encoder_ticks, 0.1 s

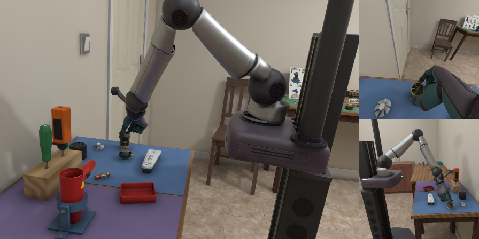R joints -33 57 -33 106 125 -21 -7, 570 -82 63, 48 -6 -88, -12 -99 0, 21, tips 15 22 124, 15 72 125, 6 44 70, -9 40 62, -20 39 56. Torso joints 721. Base. Camera 96 907 463, 24 -93 -29, -96 -27 9
1677,2695,1669,3251,3474,1807,1971,21,15,22,124,15,72,125,6,44,70,-9,40,62,-20,39,56,721,0,0,2048

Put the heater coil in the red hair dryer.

1681,2658,1671,3259,3483,1790,1935,6,16,38,121,17,57,122,6,44,67,-10,40,59,-20,39,55,721,0,0,2048
